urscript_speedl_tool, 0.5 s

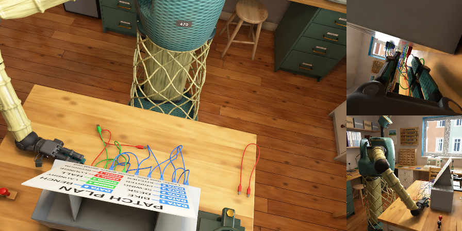R -259 1077 376, 94 0 -35, 0 100 0, 30. Base. Camera 1146, 10 86 49, 99 -12 0

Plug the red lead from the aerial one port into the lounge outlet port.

speedl(in_tool([-0.046, -0.110, 0.025, 0.13, 0.48, -0.35]), a=5)
rq_move(186)
set_base([0.000, 0.000, 0.000])
